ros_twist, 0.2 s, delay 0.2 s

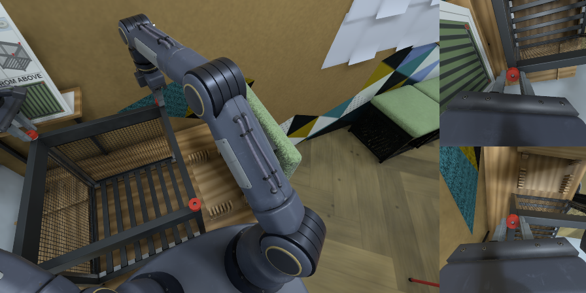R 613 -36 406, 0 0 -100, -98 -19 0, 27. L 614 360 409, 5 0 -100, -96 29 -5, 29. Base. Camera 42 -26 881, 53 -22 -82, -38 -92 0

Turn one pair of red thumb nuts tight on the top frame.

right_twist: {linear: {x: 0.000, y: 0.002, z: 0.004}, angular: {x: 0.00, y: 0.00, z: 0.00}}
right_gripper: {position: 0.042}
left_twist: {linear: {x: -0.001, y: 0.000, z: 0.004}, angular: {x: 0.00, y: 0.00, z: 0.00}}
left_gripper: {position: 0.044}
cmd_vel: {linear: {x: 0.000, y: 0.000}, angular: {z: 0.00}}
